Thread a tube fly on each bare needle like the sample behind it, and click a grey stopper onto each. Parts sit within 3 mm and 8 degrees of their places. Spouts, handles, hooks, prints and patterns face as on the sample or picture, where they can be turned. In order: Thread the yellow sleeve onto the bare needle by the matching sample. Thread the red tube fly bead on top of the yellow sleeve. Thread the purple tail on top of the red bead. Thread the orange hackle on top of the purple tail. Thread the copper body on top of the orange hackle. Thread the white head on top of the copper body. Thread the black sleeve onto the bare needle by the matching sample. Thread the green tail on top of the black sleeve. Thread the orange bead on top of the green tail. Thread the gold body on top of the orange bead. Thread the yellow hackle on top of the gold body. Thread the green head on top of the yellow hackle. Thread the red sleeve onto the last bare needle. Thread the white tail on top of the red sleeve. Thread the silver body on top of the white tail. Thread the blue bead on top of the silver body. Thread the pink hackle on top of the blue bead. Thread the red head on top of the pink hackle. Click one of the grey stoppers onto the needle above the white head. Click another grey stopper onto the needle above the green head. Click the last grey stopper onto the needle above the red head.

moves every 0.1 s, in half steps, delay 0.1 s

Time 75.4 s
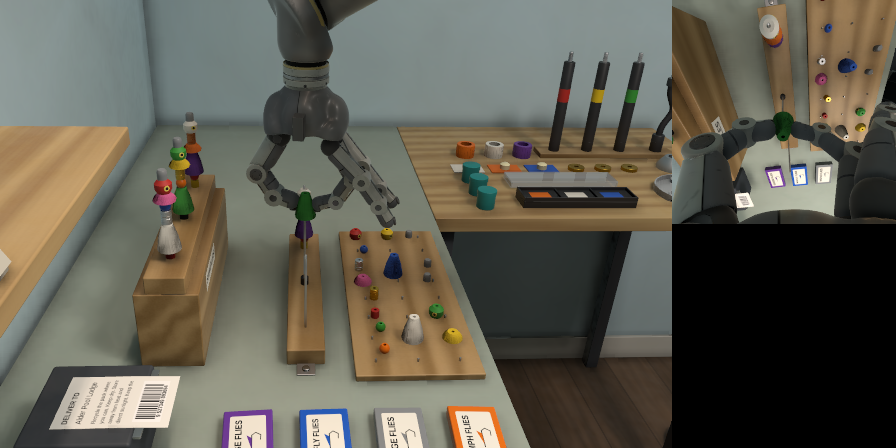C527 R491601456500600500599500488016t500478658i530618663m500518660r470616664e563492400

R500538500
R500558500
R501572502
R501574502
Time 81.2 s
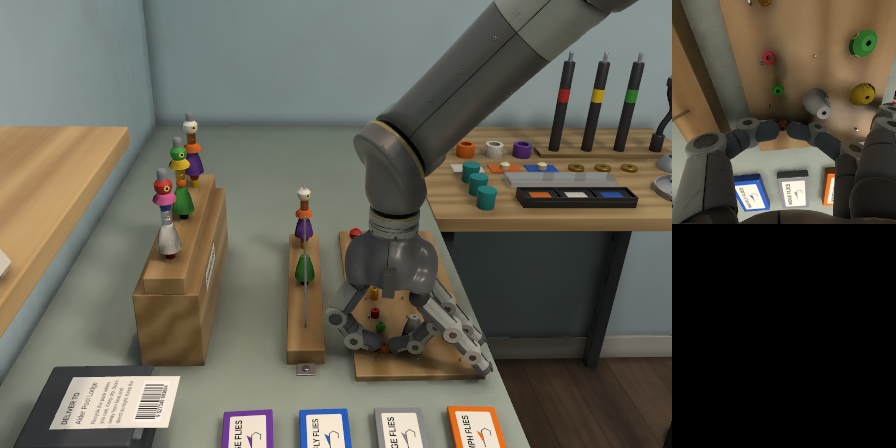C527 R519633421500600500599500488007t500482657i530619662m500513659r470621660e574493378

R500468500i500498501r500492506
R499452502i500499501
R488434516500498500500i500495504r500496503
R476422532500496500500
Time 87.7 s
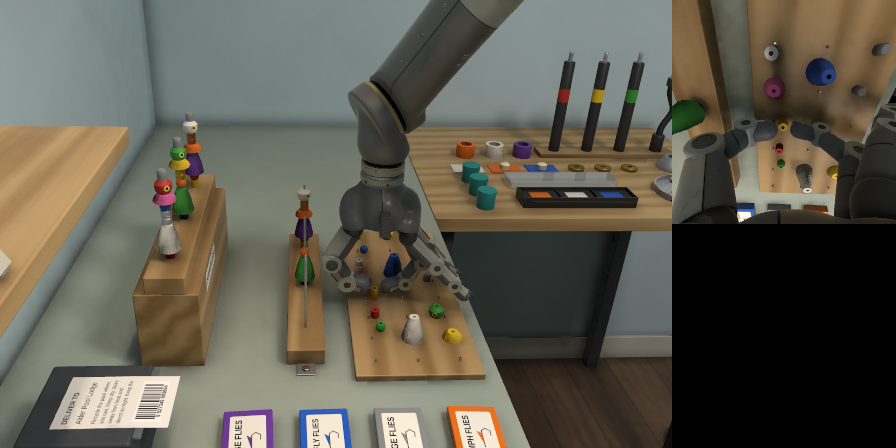C527 R517631453500600500600500506015t500480658i530621660m500518661r470625657e564491400

hold
Rt500504500i500503497m500495499
Rt500505500
Rm500495500
Rt500504500m500495500
Rt500500499m500499499
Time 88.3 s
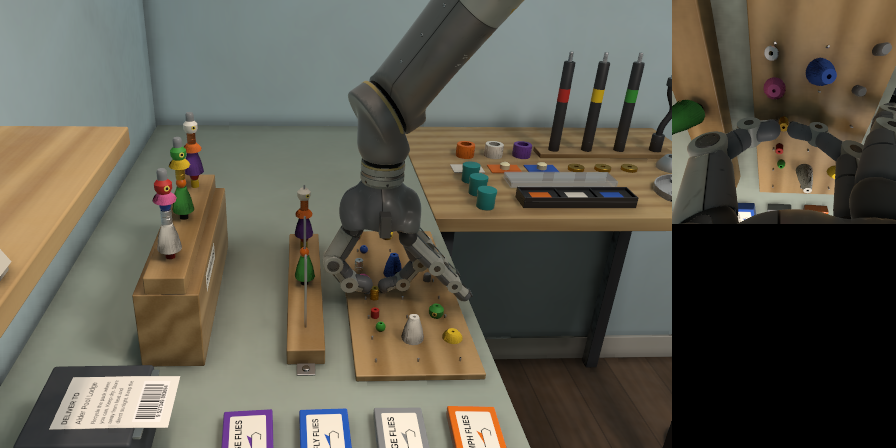C527 R517630453500600500600500506006t500484658i530621661m500514661r470625657e564491400

Ri500501499m500497498r500497503
Ri500499501r500495505
R500496500t500502500i500498501m500497499r500494505
R500486500t500502500i500498501r500495504
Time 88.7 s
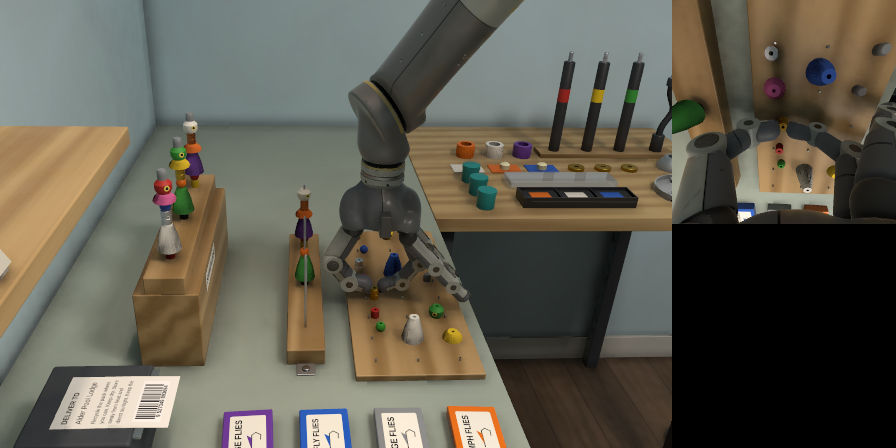C527 R517630453500600500600500506006t500483658i530618663m500512659r470618663e564491400

R498470501r500497502
R494454502500498500500i500495504
R482438501500490500500i500494504m500497499r500502498
R468424505500484500500t500502499i500494504
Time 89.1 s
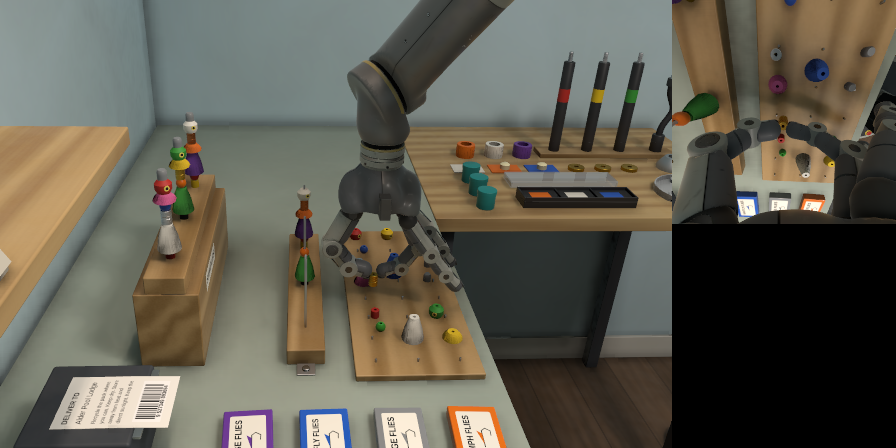C527 R514618453499600500599501511005t500484658i530613666m500513660r470612668e569487400

R456422506499476498500
R448426509499472498500
R440434509500472500500
R434442511500474500500
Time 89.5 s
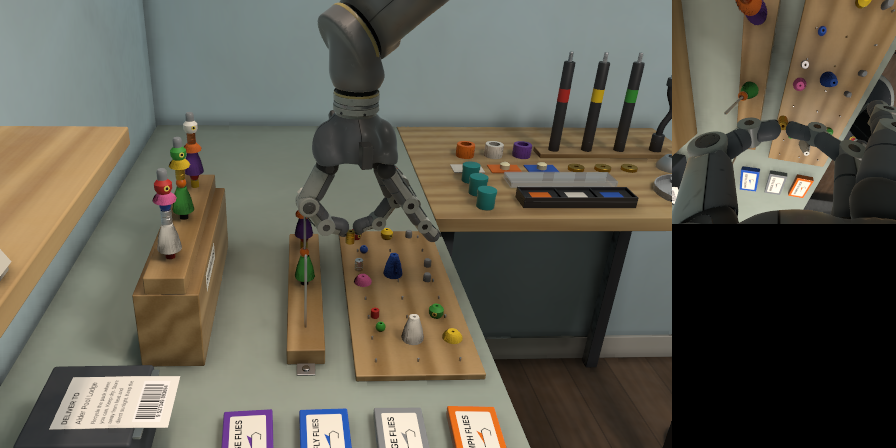C527 R502602455500600500595500531005t500484658i530611668m500512660r470611668e571483403

R438454509500480500500
R446468509500486500500
R464486504
R478498502500498500500
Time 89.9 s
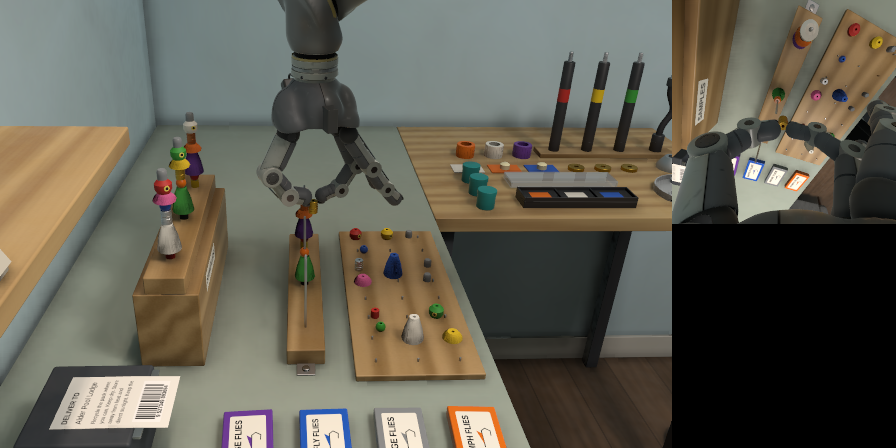C527 R492596456501600500592499539005t500484658i530611668m500512660r470611668e567486406

R490502501
R496500501499500502500
hold
hold
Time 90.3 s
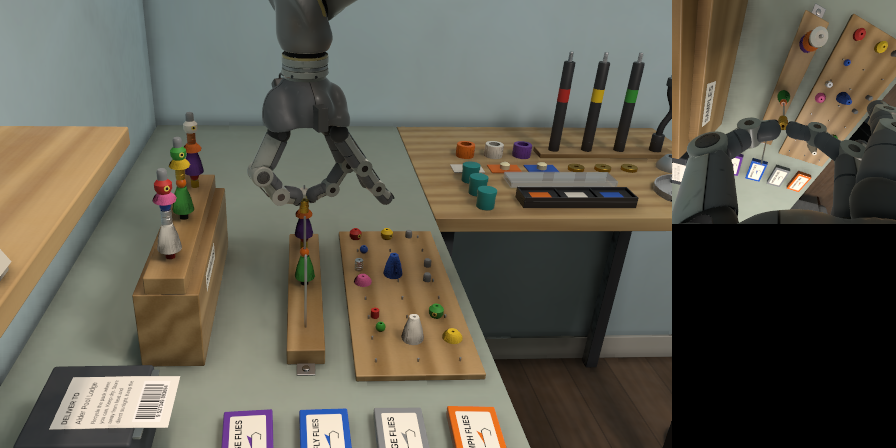C527 R491596456500600500592500539005t500484658i530611668m500512660r470611668e566487407

R502506499
R504512499
R502516499
R500516500
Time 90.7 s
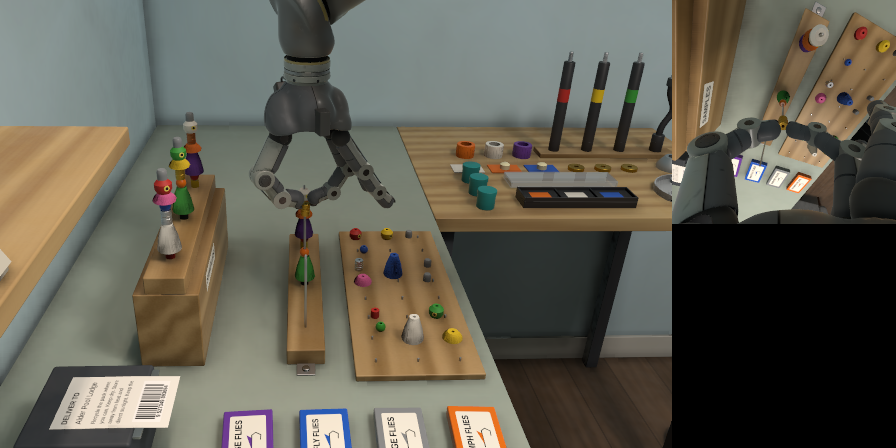C527 R492599456500600500592500539005t500484658i530611668m500512660r470611668e566487406

R500522500
R502528499
R502540499
R500550500
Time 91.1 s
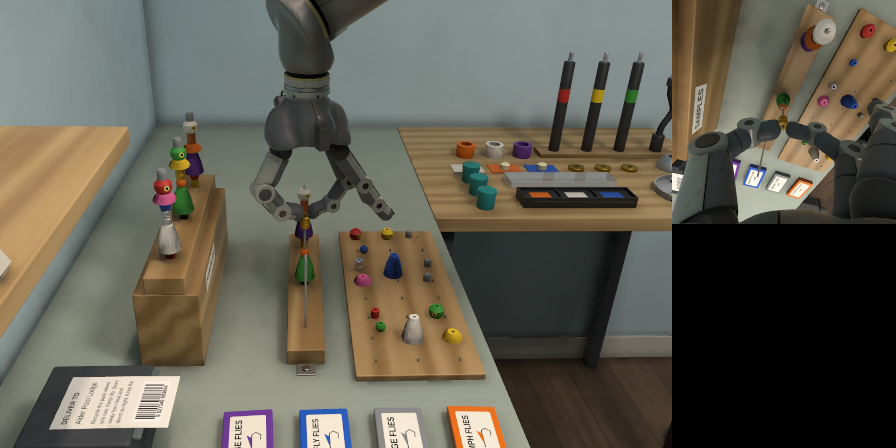C527 R492607456500600500592500539005t500484658i530611668m500512660r470611668e564490407

R500542500
R500524500
R502510499
hold
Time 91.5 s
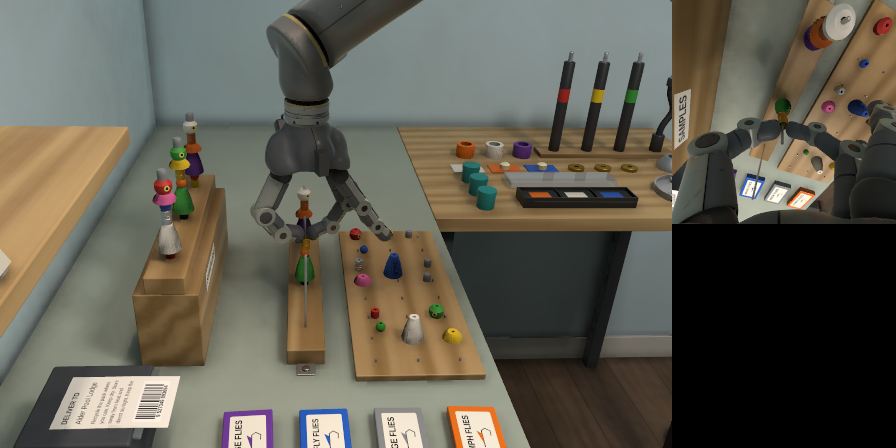C527 R492612456500600500592500539005t500484658i530611668m500512660r470611668e561493407

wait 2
R500500500t500501499m500499499r500503498
R500496500t500499500m500501500r500501500
R500486500t500498500m500502500
R502470499t500497500m500503500
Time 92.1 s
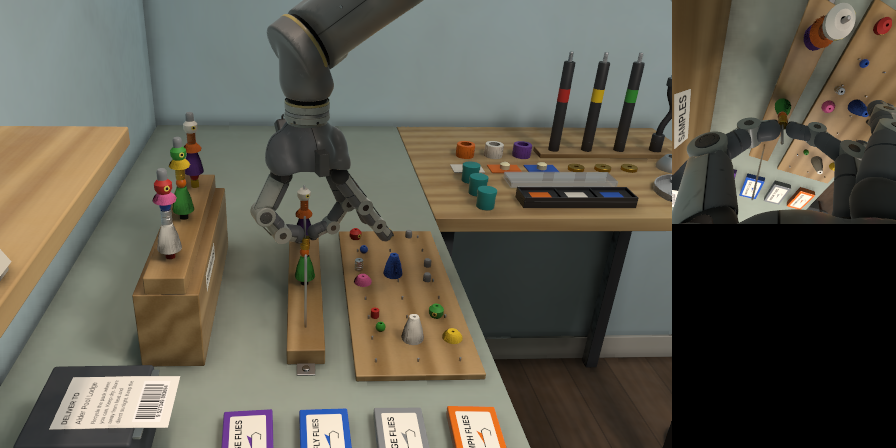C527 R492610456500600500592500539007t500483658i530611668m500513660r470611668e562492407

R509450495502498499500t500491500i500505497m500509500r500505496
R520436490502496499500i500509493m500510500r500509493
R543446477500488500500i500511492m500508500r500510492
R565468467499480498500i500509493r500508493
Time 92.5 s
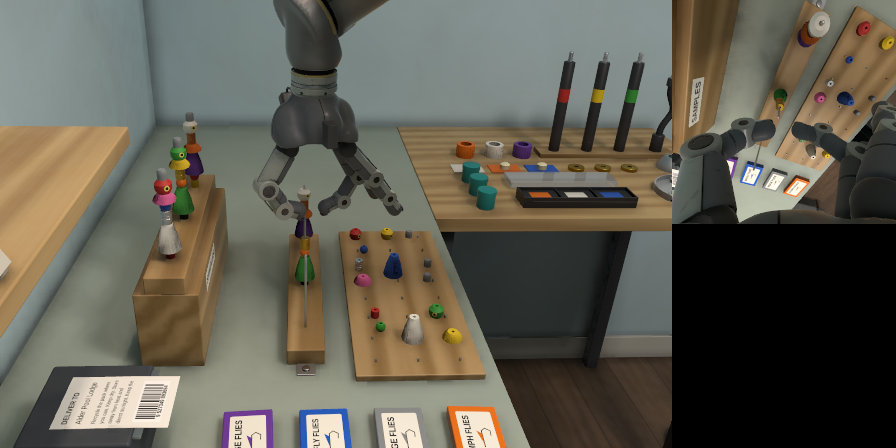C527 R497599453499600500590500544023t500476658i530618662m500522660r470619662e570483405

R578494461499472498500i500506495r500505495
R582514458499464498500r500504497
R580528458499460498500i500502498
R578534459500458500500
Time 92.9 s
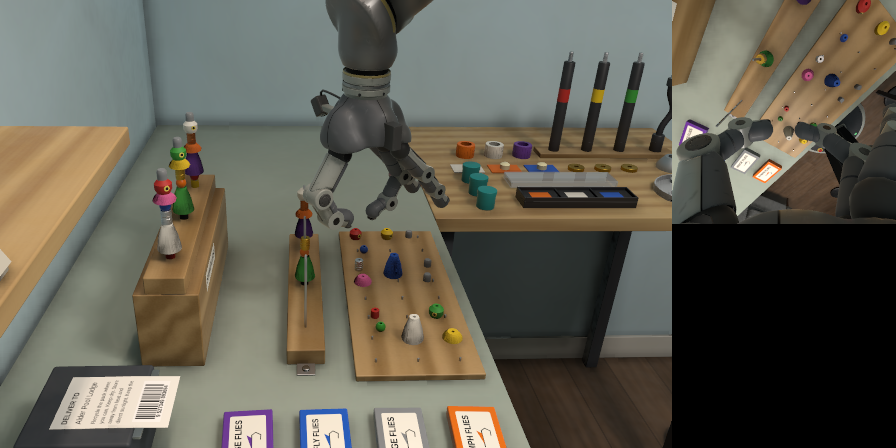C527 R517602443500600500573500569026t500474658i530624657m500523660r470625657e583473404

R576540460500458500500
R574546462499458498500
R572552463499460498500
R569552464500466500500
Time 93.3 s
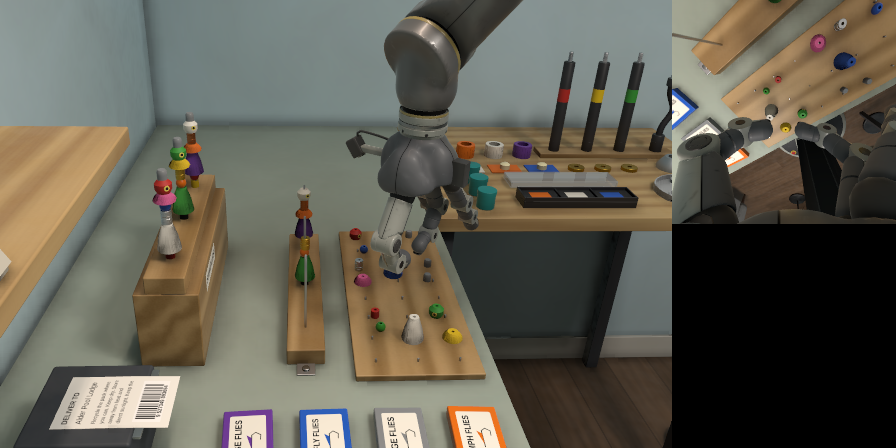C527 R531611435500600500551500586026t500474658i530624657m500523660r470625657e590468406

R562550470500474500500
R549546475499482498500
R529536485
R514524492500498500500
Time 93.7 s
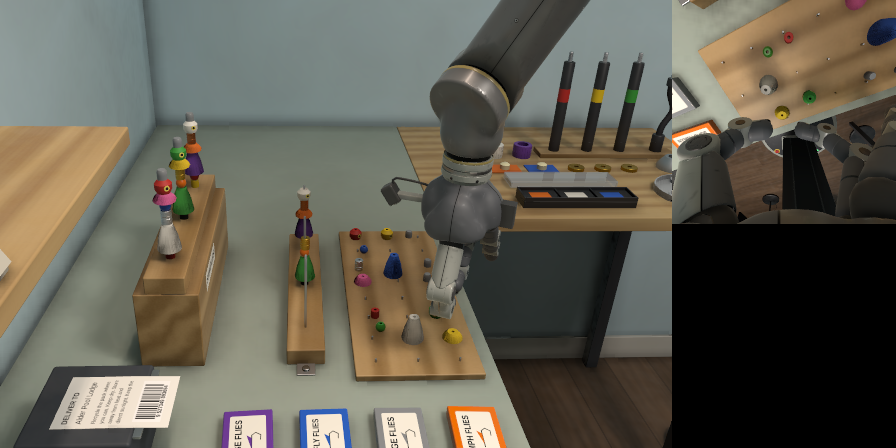C527 R542622430500600500537500593026t500474658i530624657m500523660r470625657e590469406

R507512496
hold
hold
R501510502
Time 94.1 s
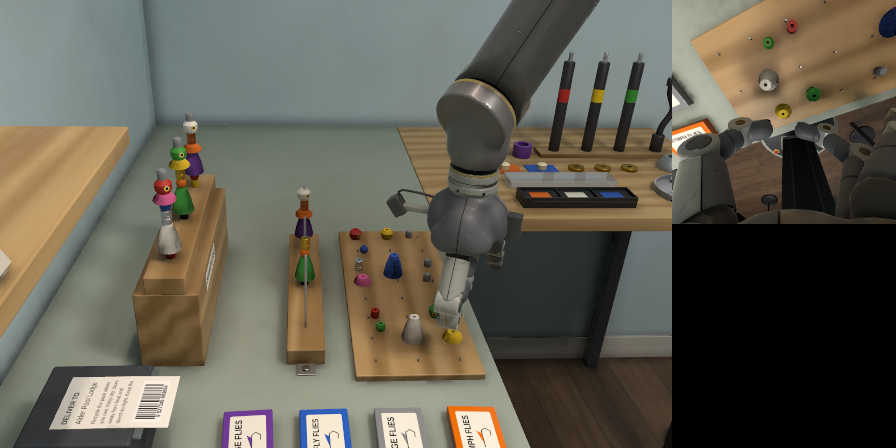C527 R543623429500600500537500593026t500474658i530625657m500523660r470625657e589469406

R501524502
R500534500
R499536498
R500532500
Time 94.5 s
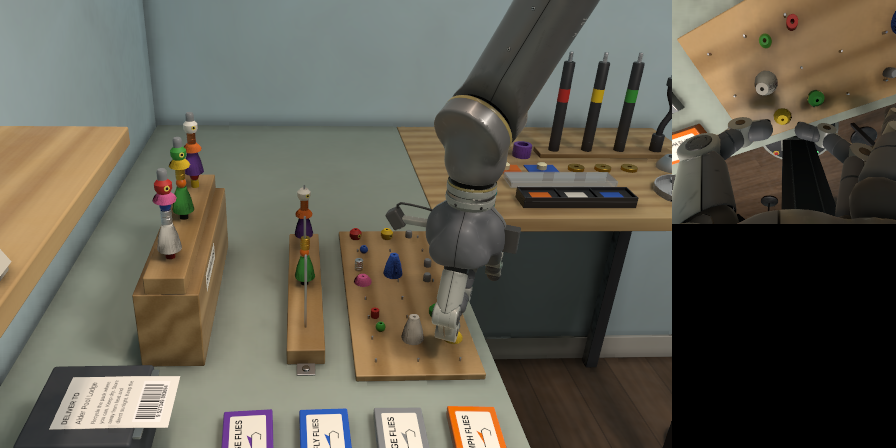C527 R543630429500600500537500593026t500474658i530625657m500523660r470625657e583473406

R501526502
R500518500
R500510500
R500502500
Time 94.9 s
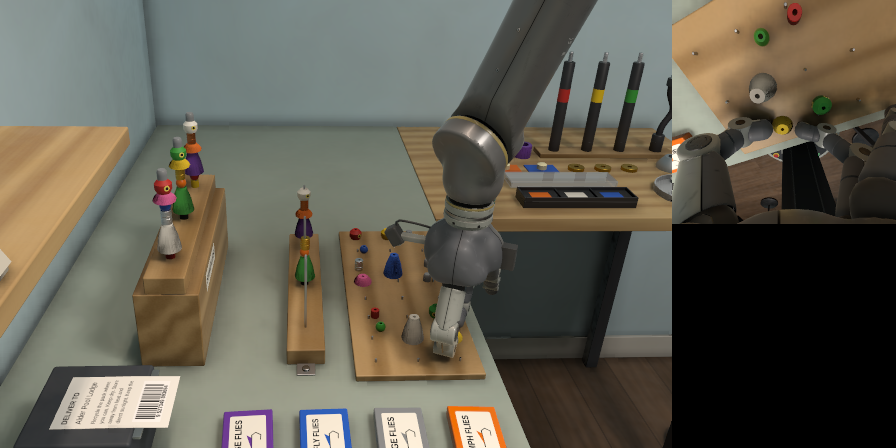C527 R543634430500600500537500593026t500474658i530625657m500523660r470625657e579475408

hold
hold
Rt500505500m500495500
hold
Rt500505500
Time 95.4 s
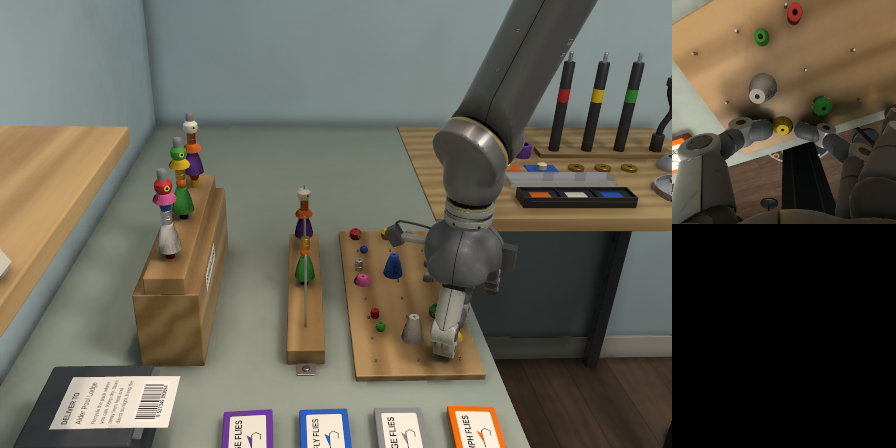C527 R543634429500600500537500593019t500477658i530625657m500520660r470625657e579475408

Rt500499500m500495500
Rt500500499m500498499
Rt500502498i500496504m500494497r500497503
Rt500506497i500493506m500491495r500493506
Rt500507497m500490495r500493506
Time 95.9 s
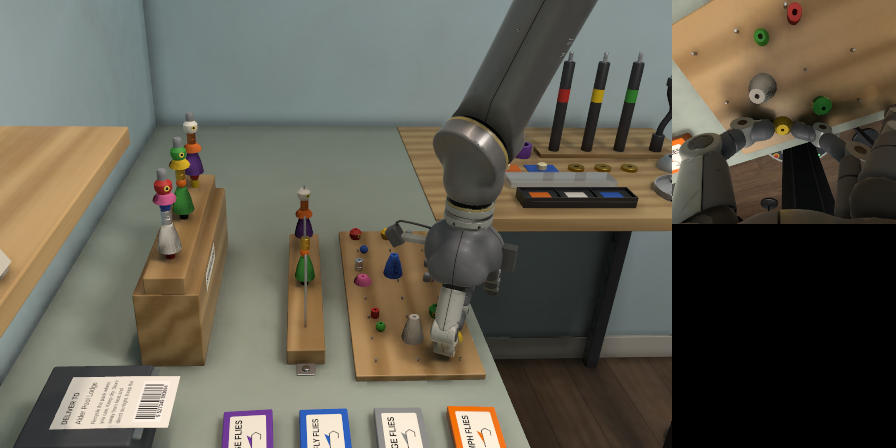C527 R543634430500600500537500593019t500476658i530621661m500519660r470621660e579475408

R500496500t500508497i500492506m500488495r500492506
R500490500i500492506r500492506
R492476502i500492506m500488494r500492506
R482462509t500508496i500492505r500492505
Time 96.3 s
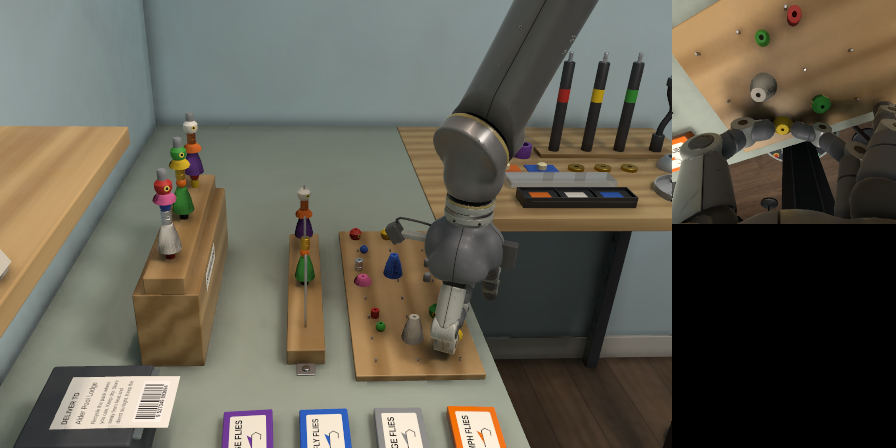C527 R542631430500600500537500593018t500477658i530613666m500519660r470613667e581474407

R466454518500492500500i500492505r500492505
R449450527500480500500i500492505r500492505
R437450533499468498500i500492505r500492505
R431450536499458498500i500492505r500493504
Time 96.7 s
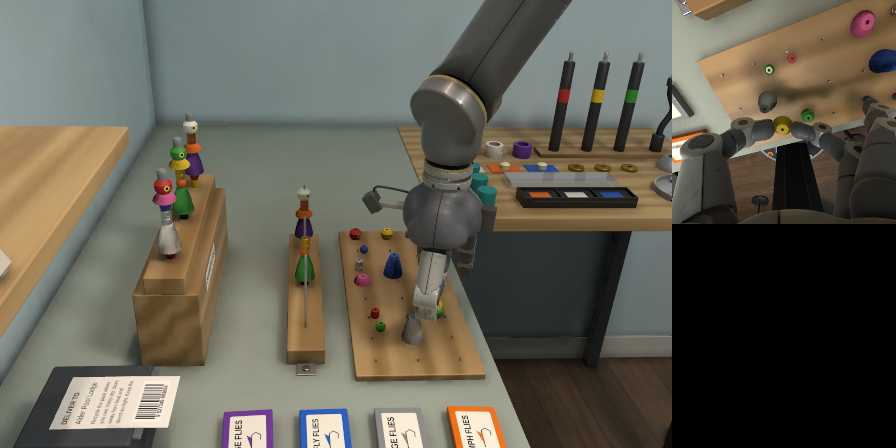C527 R532620435500600500524500597018t500477658i530604672m500519660r470604672e584471409

R429454537500450500500
R429458537500446500500
R429460537500444500500
R429460537500444500500
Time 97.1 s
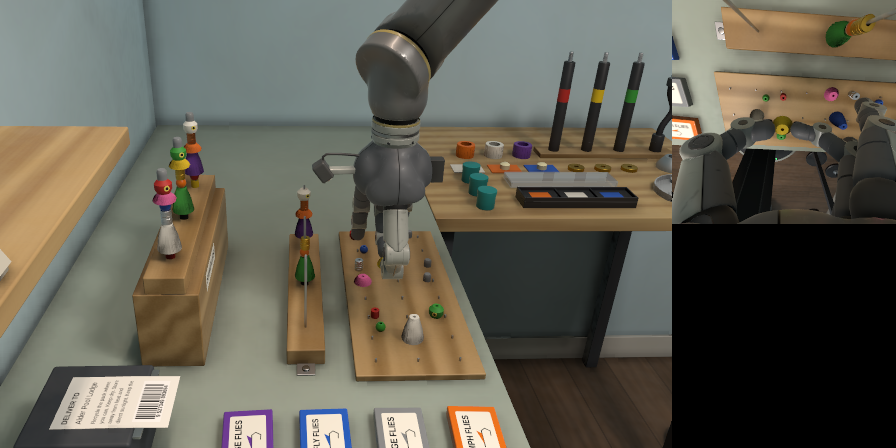C527 R516610443500600500482500598018t500477658i530599675m500518660r470599675e581472415

R428462537501446502500r500498500
R426464538501450502500
R428468539500456500500
R433472536500466500500r500497501
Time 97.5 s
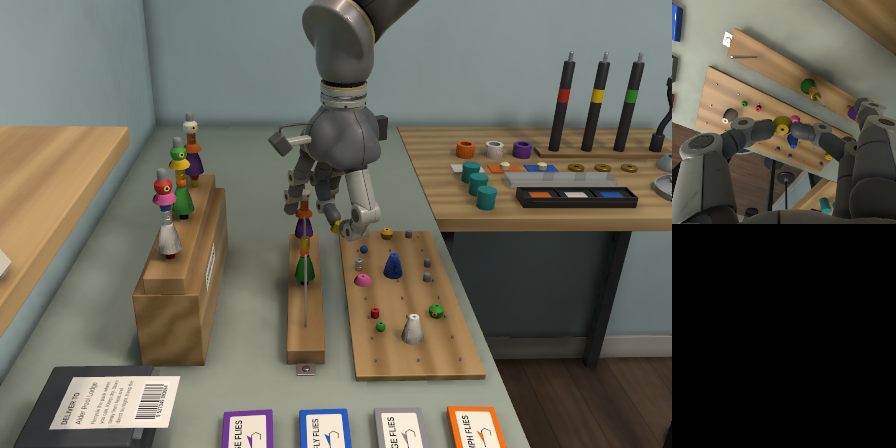C527 R500602452500600500446500584018t500477658i530598675m500518660r470597675e575477422

R448482528501480502500
R466492518501492502500
R482498509500498500500
R492500502
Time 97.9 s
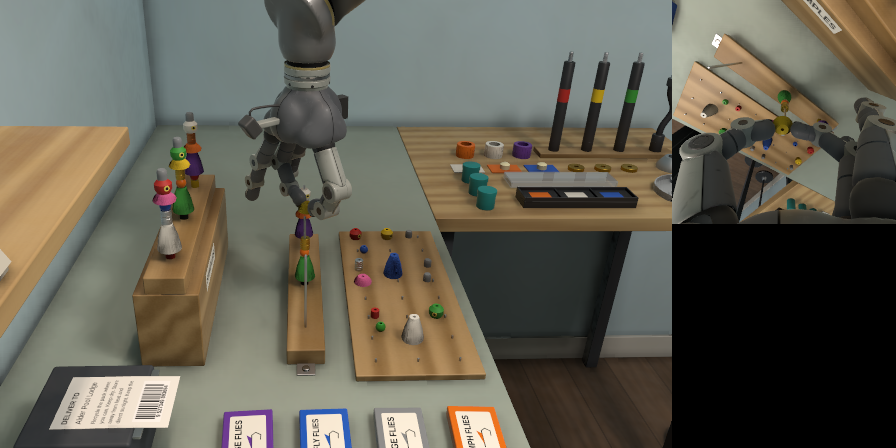C527 R491599457501600500438500579018t500477658i530598675m500518660r470595676e570481425

hold
R500500500501500502500
hold
hold
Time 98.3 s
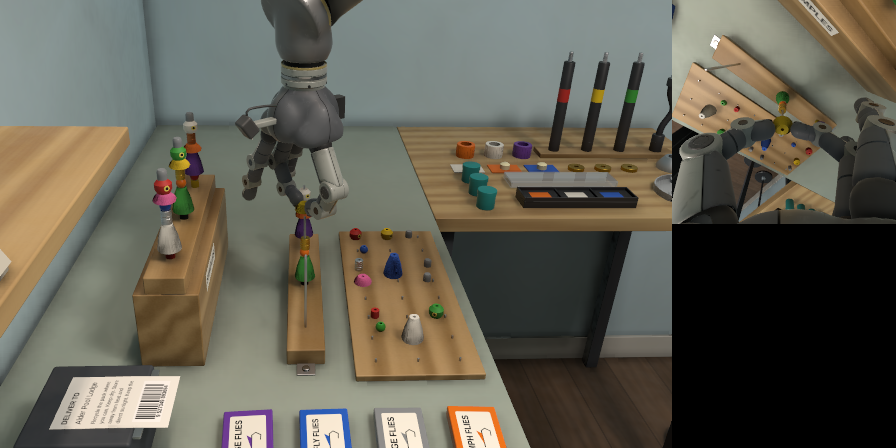C527 R491599457500600500438500579018t500477658i530598675m500518660r470595676e570481425

R502506499
R502510499
R499512498
R500512500
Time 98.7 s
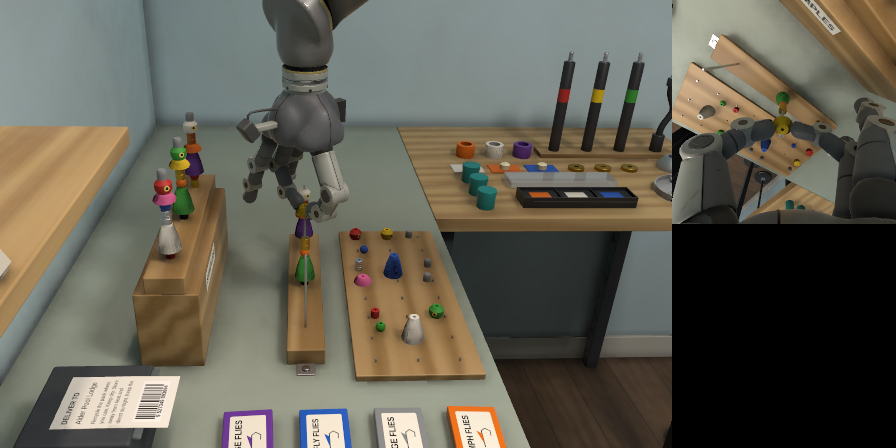C527 R491602456500600500438500579018t500477658i530598675m500518660r470594676e570481425

R500514500
R500518500
R500526500
R500534500
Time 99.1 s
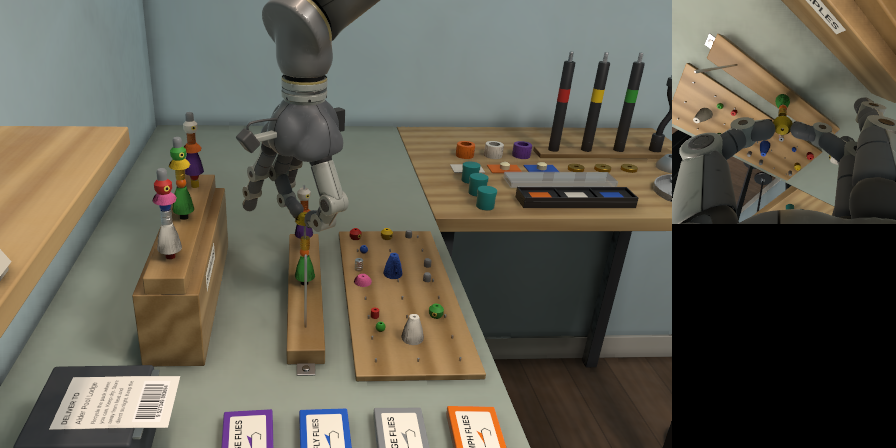C527 R491607456500600500438500579018t500477658i530598675m500518660r470594676e568483425

R500528500
R500518500
R502508499
hold
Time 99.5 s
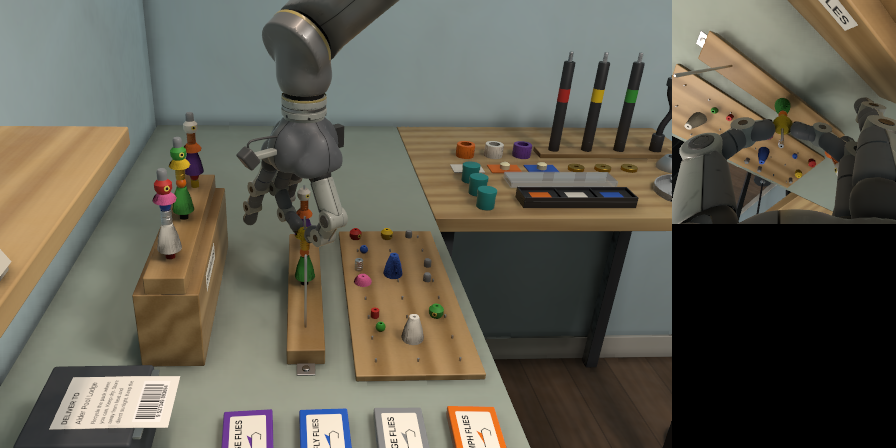C527 R491610456500600500438500579018t500477658i530598675m500518660r470594676e566485425

hold
Rt500506497m500491496
Rt500502499m500497499
Rt500499500m500501500
Rt500498500m500502500
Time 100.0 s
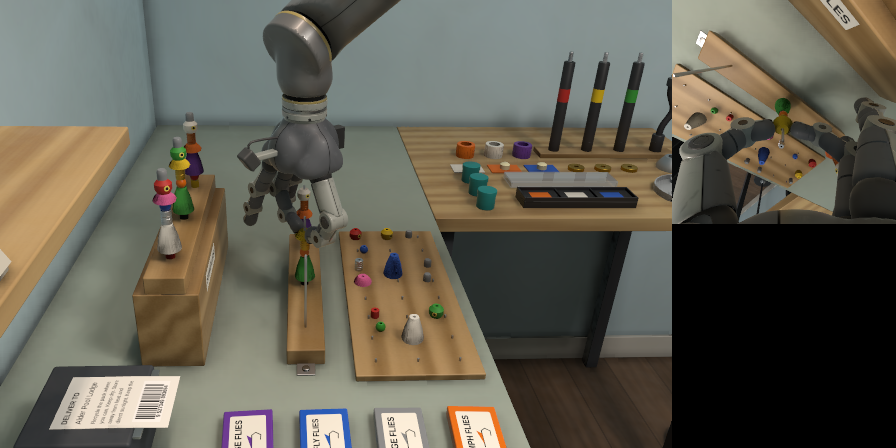C527 R491610456500600500438500579019t500477658i530598675m500519660r470594676e566485425

Rt500496500m500504500
Rt500497500i500511494m500505500r500513494
Ri500518488r500517491
Ri500518488r500517490
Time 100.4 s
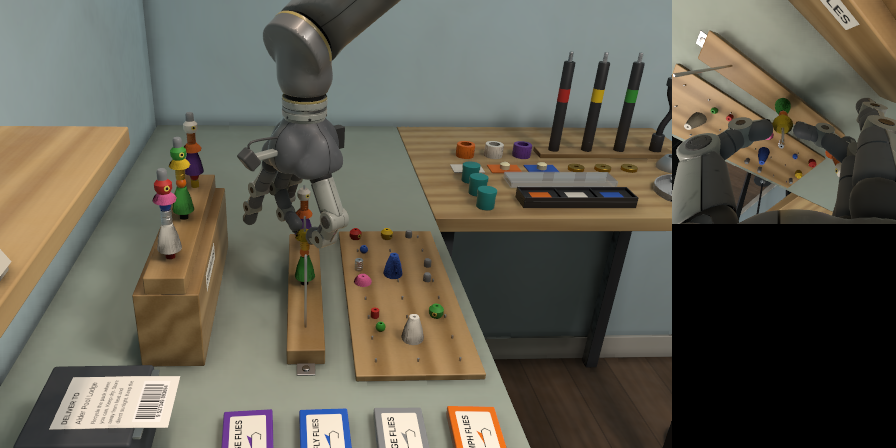C527 R491610456500600500438500579026t500474658i530607671m500523660r470604672e566485425

Rt500500499i500514490r500516489
Ri500511491r500514490
R500498500r500511492
R500488500i500504496r500506495
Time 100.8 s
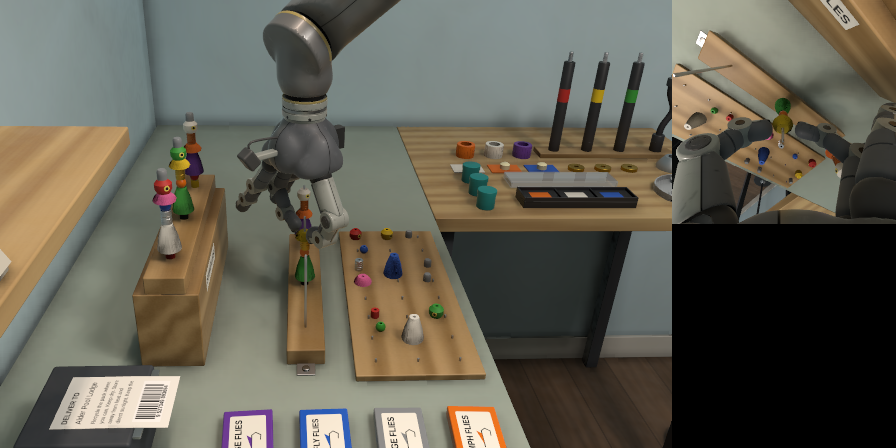C527 R491610456500600500438500579027t500474657i530620661m500524660r470623659e566485425

R502474501i500505496
R515460496500498500500r500501499
R531454491500494500500r500503497
R552462485500480500500
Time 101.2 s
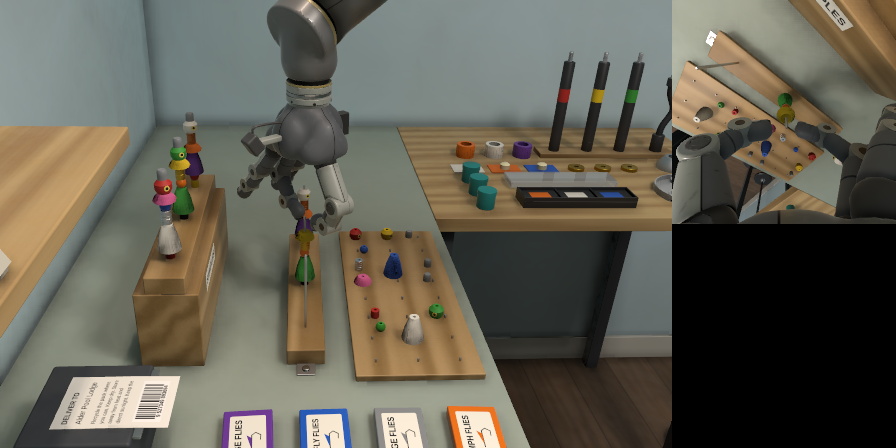C527 R496601455499600500435499576027t500474657i530625657m500524660r470622659e572479425

R569478480499466498500
R576494476499456498500
R575508478499450498500r500504496
R575518478499450498500
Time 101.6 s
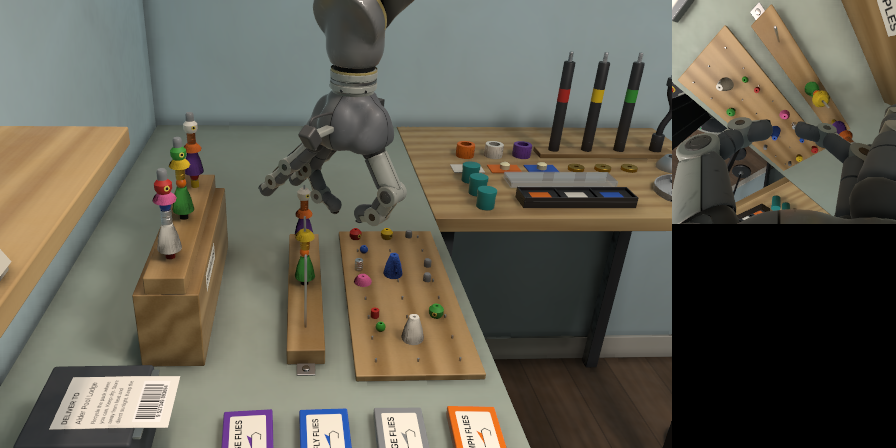C527 R510600451499600500415499553027t500474657i530625657m500524660r470622659e584470425

R573524479499452498500
R571530480499458498500
R567536481500468500500
R565544481500482500500
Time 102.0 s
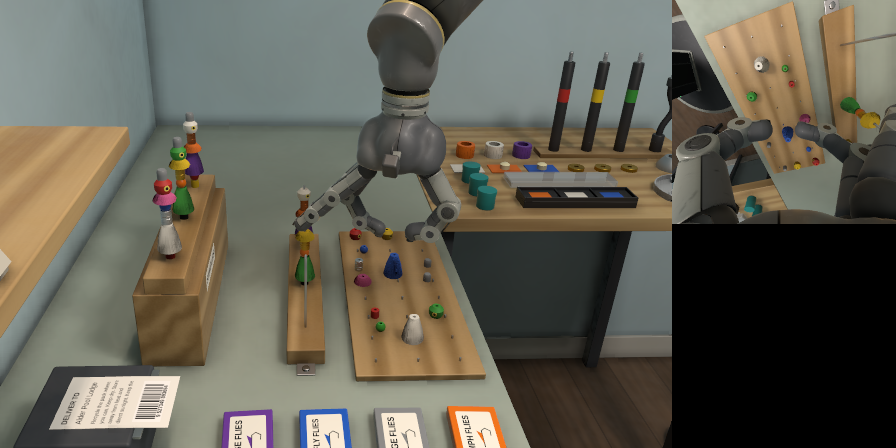C527 R526607446499600500403499523027t500474657i530625657m500524660r470622659e592466427

R563552480
R550556486
R535554490
R519542494e474514495
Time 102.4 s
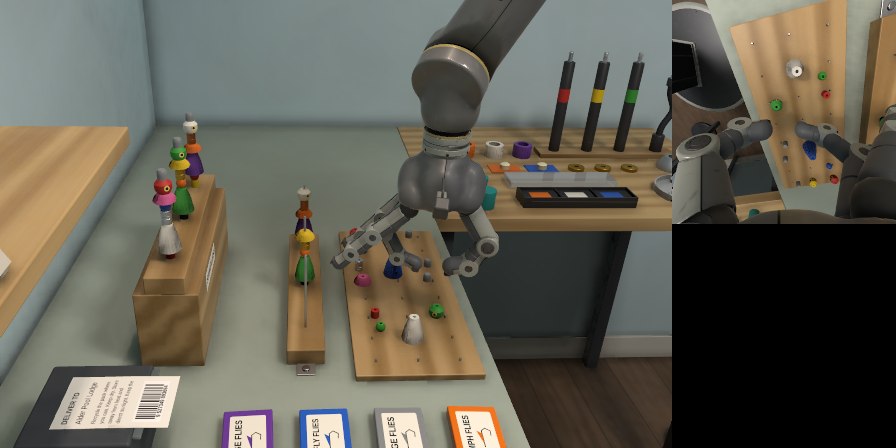C527 R538620442500600500402500521027t500474657i530625657m500524660r470622659e589467427

R508526498
R502512499
hold
hold
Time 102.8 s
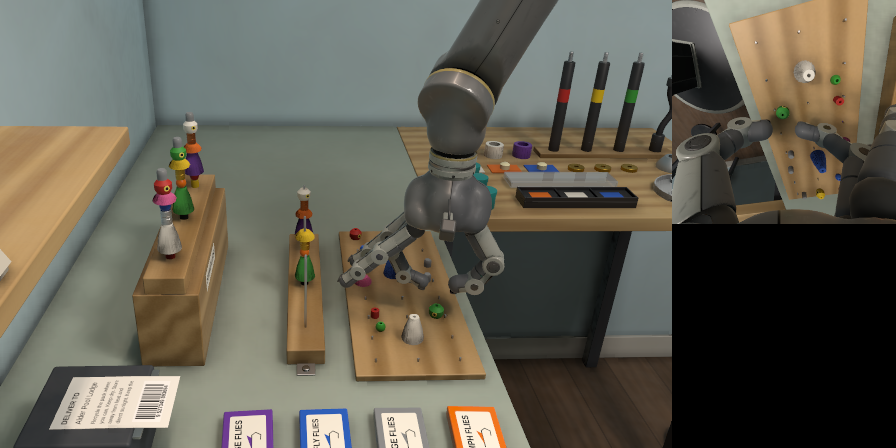C527 R539623443500600500402500521027t500474657i530625657m500524660r470622659e587468426

hold
R499508498
R499518496
R499528498
